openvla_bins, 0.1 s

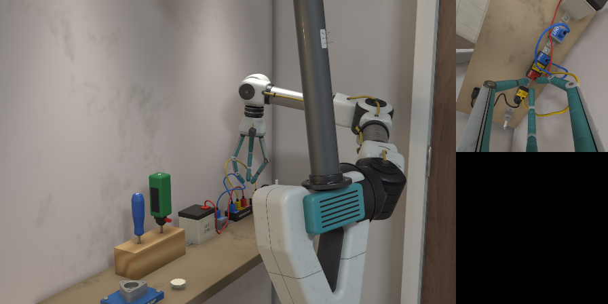R 63 85 1783, -7 96 26, -84 -20 51, 20, tips 0 -15 199, 16 9 200, -14 7 200. Base. Camera 590, -2 -98 -22

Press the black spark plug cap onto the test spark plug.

144 127 133 124 127 128 46 128 123 128 132 130 128 124 130 128 128 128 128
